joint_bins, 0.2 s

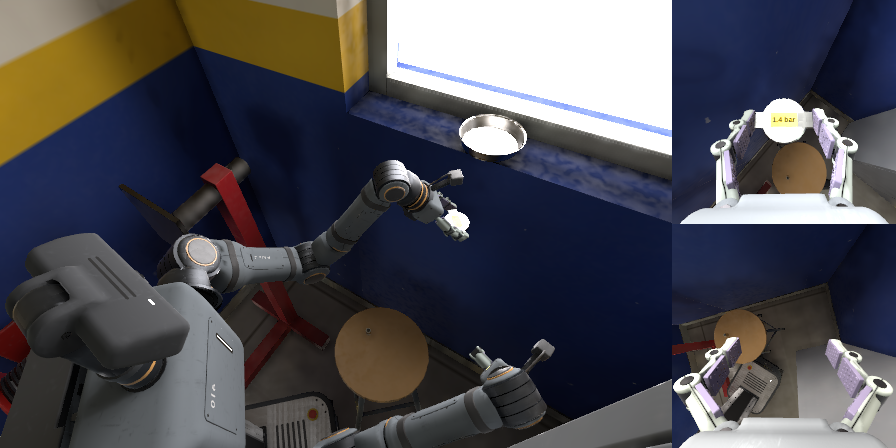R joints 45 -14 84 4 -108 162, 641 -59 1101, 32 29 -90, 50 -86 -11, 106. L joints 43 14 103 17 -103 1, 653 268 1200, 68 -4 -73, -7 -100 0, 74. Torso joints 787. Camera 353 -207 1895, 3 61 -79, 98 -17 -10

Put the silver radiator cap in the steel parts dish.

128 128 128 128 128 128 255 157 126 109 119 117 128 155 128
